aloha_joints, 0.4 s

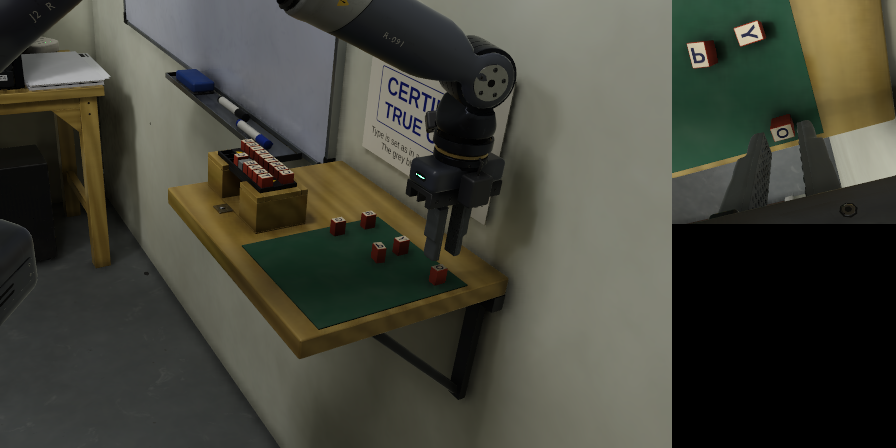R joints 70 64 50 0 66 -106, 273 -571 882, 0 0 -100, 60 -80 0, 23. Torso joints 528. Base. Camera -500 -464 1304, 88 3 -47, 9 -99 9
[1.215, 1.113, 0.878, 0.002, 1.149, -1.859, 0.21, 0.528, 0.000, 0.000, 0.000]

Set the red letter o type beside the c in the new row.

[1.213, 1.117, 0.883, 0.002, 1.140, -1.857, 0.21, 0.528, 0.000, 0.000, 0.000]
